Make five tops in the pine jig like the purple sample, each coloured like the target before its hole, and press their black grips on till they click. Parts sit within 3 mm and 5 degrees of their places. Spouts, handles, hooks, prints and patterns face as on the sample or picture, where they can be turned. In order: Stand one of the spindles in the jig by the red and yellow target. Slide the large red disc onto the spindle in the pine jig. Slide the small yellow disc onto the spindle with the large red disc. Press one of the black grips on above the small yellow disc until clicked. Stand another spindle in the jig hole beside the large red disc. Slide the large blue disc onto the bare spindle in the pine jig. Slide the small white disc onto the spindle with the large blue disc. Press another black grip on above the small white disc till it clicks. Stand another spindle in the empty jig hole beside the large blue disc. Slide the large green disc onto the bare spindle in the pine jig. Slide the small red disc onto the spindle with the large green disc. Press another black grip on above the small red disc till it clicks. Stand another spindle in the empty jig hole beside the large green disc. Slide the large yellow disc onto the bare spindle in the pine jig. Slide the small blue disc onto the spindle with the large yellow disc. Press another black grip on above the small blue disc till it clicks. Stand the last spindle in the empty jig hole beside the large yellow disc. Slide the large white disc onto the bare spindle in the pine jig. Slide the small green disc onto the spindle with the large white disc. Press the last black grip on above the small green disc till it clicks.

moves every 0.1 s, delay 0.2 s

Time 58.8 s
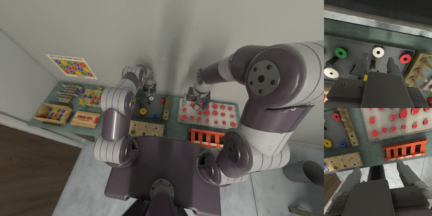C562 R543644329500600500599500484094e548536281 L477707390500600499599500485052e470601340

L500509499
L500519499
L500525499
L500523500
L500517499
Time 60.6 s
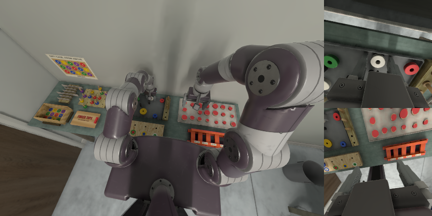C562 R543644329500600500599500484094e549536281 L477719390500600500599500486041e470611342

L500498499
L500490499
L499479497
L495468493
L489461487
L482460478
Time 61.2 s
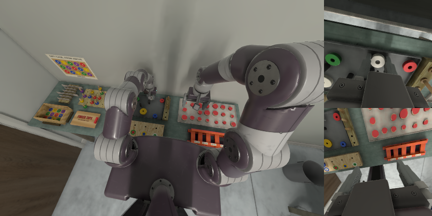C562 R543644329500600500599500484094e549536281 L477715390500600500599500486036e470607341

L475465469
L470473463
L467481461
L465487459
L465492458e479480479
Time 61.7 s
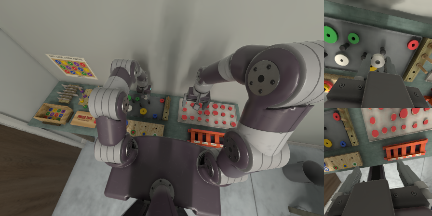C562 R543644329500600500599500484094e549536281 L465696376501600501599500486036e461582332

L465496457e479486479
L465499457
L465502457
L465504457
L467506460
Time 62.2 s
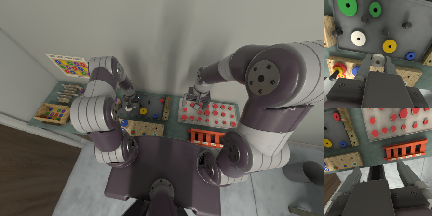C562 R543644329500600500599500484094e549536281 L449693357501600501599499486036e453575323

L471507464
L477506472
L484505480
L492503489
hold
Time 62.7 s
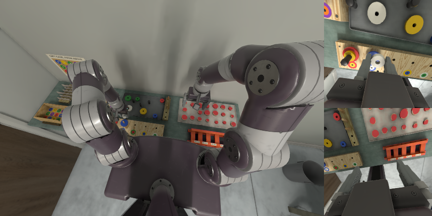C562 R543644329500600500599500484094e549536282 L433696338501600500599499486036e441573316

L500499498
hold
L500499498
L500501495
L499503491
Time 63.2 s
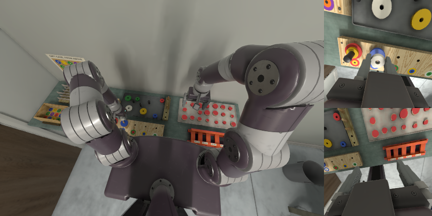C562 R543644329500600500599500484094e549536282 L430697336500600500599500486036e439574315

L499504489
L499505491
L500506494
L500506497
L501506499
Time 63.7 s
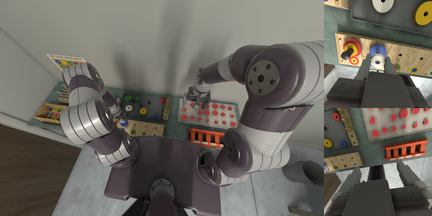C562 R543644329500600500599500484094e549536282 L430700332500600500599500486036e438575315

L501507499
L501511499
L500515499
L500514499
L500510499
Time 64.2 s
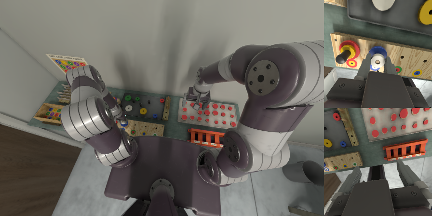C562 R543644329500600500599500484094e549536282 L430706332500600500599500486036e437581317

L501505499
hold
hold
hold
L501500499500500500512
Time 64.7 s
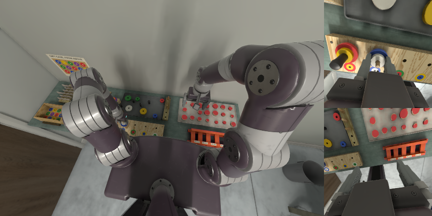C562 R543644329500600500599500484094e549536282 L430709332500600500599500486036e436583318

hold
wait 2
L500498499
L502491501
L505483506
L513485519
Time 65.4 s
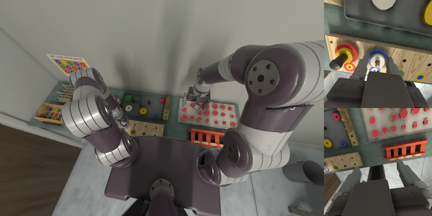C562 R543644329500600500599500484094e549536282 L430709332500600500599500486048e437583318

L521492532500501500488
L527498541
L529501545
L530502545
L530503545
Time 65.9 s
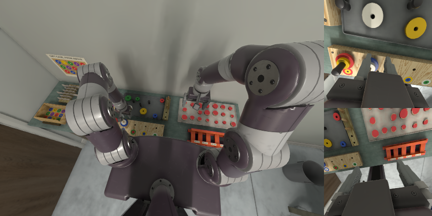C562 R543644329500600500599500484094e549536282 L438704344499600500599501485036e444580322

L528504542
L525505538
L520504530
L514503521
L508501511
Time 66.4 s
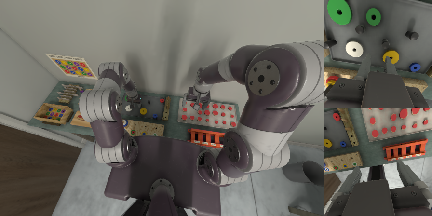C562 R543644329500600500599500484094e549536281 L452706367499600499599500485036e455588332

hold
hold
hold
L499506500
L499514500
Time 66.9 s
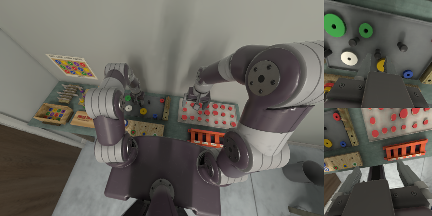C562 R543644329500600500599500484094e549536281 L456707373500600500599500485036e457591334

L499517500
L500516499
L500512499
L500507499
L500502499
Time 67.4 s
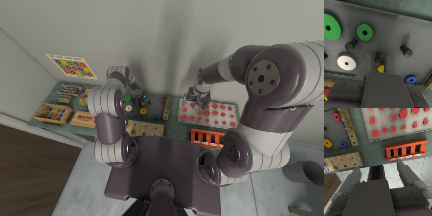C562 R543644329500600500599500484094e549536281 L456714373500600500599500485036e457598336

L501500499
hold
hold
L500499499501500500464
hold
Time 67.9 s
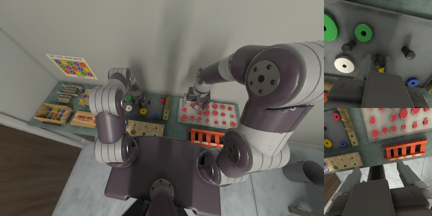C562 R543644329500600500599500484094e549536281 L456716373500600500599500485036e457599337

hold
hold
L500498500
L500491499
L499482497
L494474489
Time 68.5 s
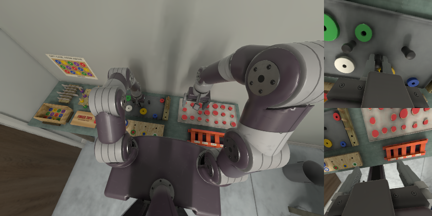C562 R543644329500600500599500484094e549536281 L456716373500600501599500485020e457598336

L488470481
L483472472
L479477466
L477482463e485477478
L475485461e484483476
